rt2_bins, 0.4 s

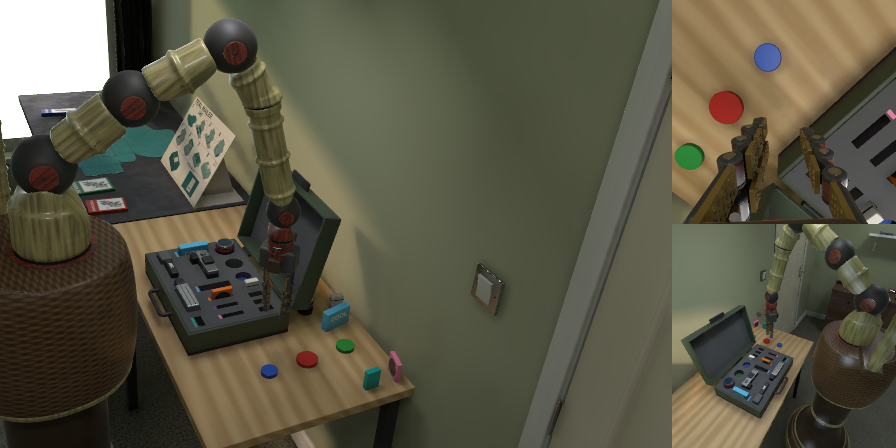R 528 -142 149, 0 1 -100, -65 76 1, 34. Base. Camera -273 -1370 1209, 54 69 -48, 82 -57 10

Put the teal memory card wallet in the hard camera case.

0 164 69 128 129 128 72 190 128 128 128
